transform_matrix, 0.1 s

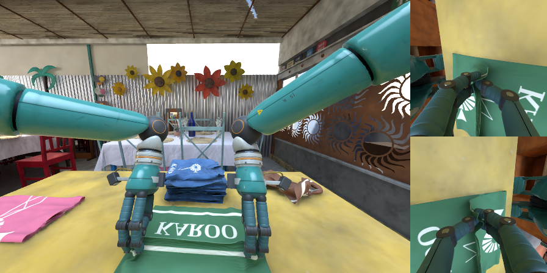R 417 -90 850, -48 4 -88, -88 4 48, 0, tips 0 -5 146, 12 -1 146, -12 3 146. L 428 135 850, -49 3 -87, 87 -5 -49, 0, tips 0 0 144, 12 -4 147, -12 -3 147. Base. Head 0 10. Camera 201 0 1098, 98 0 -17, 0 -100 0
right matrix: -0.049 -0.877 -0.479 0.417 -0.999 0.036 0.037 -0.090 -0.015 0.480 -0.877 0.850; gripper: 0.000; thumb: 0.000 -0.005 0.146; index: 0.012 -0.001 0.146; middle: -0.012 0.003 0.146
left matrix: 0.055 0.872 -0.486 0.428 0.999 -0.048 0.026 0.135 -0.001 -0.487 -0.874 0.850; gripper: 0.000; thumb: 0.000 0.000 0.144; index: 0.012 -0.004 0.147; middle: -0.012 -0.003 0.147
base: 0.000 0.000 0.000
head: 0.000 0.174

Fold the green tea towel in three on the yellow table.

right matrix: -0.049 -0.870 -0.491 0.420 -0.999 0.036 0.036 -0.090 -0.014 0.492 -0.870 0.840; thumb: 0.000 0.021 0.130; index: 0.012 -0.019 0.135; middle: -0.012 -0.016 0.136
left matrix: 0.054 0.865 -0.499 0.431 0.999 -0.048 0.026 0.136 -0.001 -0.500 -0.866 0.839; thumb: 0.000 -0.020 0.131; index: 0.012 0.017 0.136; middle: -0.012 0.017 0.135
